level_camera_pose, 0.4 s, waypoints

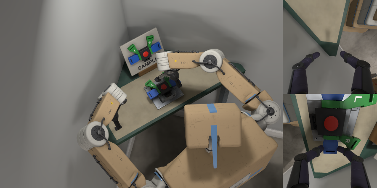R 24 1814 918, 16 99 6, -49 3 87, 32, tips 0 -24 145, 0 25 146. L -271 1745 683, -9 99 -6, 65 1 -76, 56, tips 0 36 146, 0 -36 146. Base. Camera 1877, -7 90 42, 100 8 0
R506953480516599506451503587032t500500500i500500500 L432936421491599494565501424056t500500500i500500500 B500500500

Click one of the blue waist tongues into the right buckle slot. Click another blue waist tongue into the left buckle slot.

R506953480516599506451503587024i500499500 Lt500499500i500499500
